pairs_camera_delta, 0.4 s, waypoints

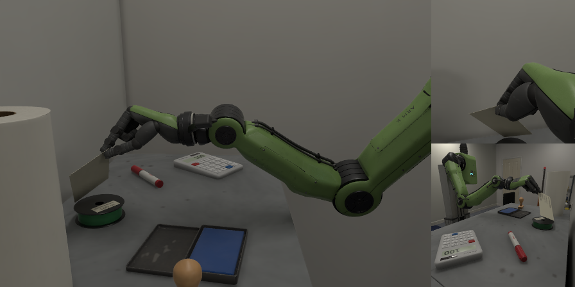R -197 10 648, -77 63 -11, -62 -72 31, 0, tips 16 39 124, 17 50 125, 6 45 63, -10 43 55. Camera 1446, 0 -97 -26

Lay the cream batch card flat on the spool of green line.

position x=-2 y=+19 z=+36 rotation rx=-2.4 ry=-1.2 rz=-0.9 grip=+1 thumb thumb_x=+2 thumb_y=+11 thumb_z=-4 index index_x=+1 index_y=-10 index_z=-4 middle middle_x=+0 middle_y=+0 middle_z=+1 ring ring_x=+0 ring_y=-1 ring_z=+1
